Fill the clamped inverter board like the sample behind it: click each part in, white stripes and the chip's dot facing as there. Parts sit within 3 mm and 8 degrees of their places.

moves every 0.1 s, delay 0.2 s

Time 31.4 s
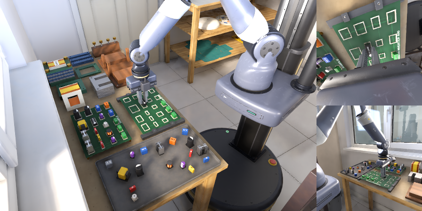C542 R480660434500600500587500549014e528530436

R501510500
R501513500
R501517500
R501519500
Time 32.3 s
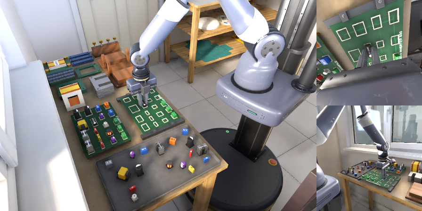C542 R480662434500600500587500549014e526532435

R501499500
R501499500499500500510
R501499500499500500508
R501499500500500500500
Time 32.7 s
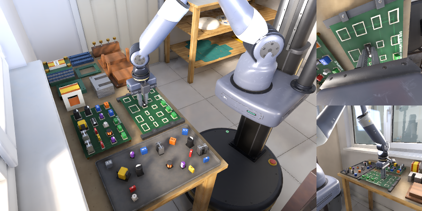C542 R480662434500600500587500549014e526532435

hold
R501498500
R500492500
R500485499
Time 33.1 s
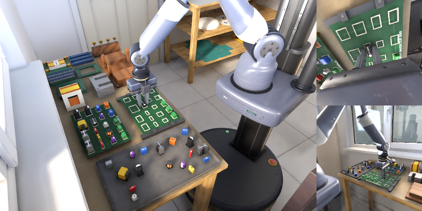C542 R481662434500600500587500549022e527532435

R500482489
R501482476500499500500
R500484458500497500500
R499488445500497500500
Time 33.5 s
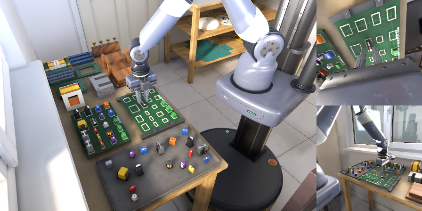C542 R480655428500600500587500549022e531528433

R499492438500497500500
R500494437499497500500
R500496435499496500500
R499497435499496500500
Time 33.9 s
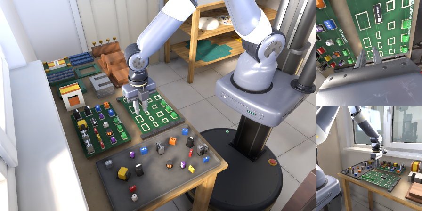C542 R480651403500600500585500553022e533528420

R499499436500497500500
R499500436500497500500
R499502436499497500500
R499503437499497500500
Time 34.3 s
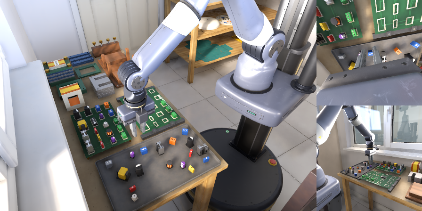C542 R480651378500600501582499557022e534532409

R499506437499497500500
R500508439499496500500
R500511444
R499514453499498500500
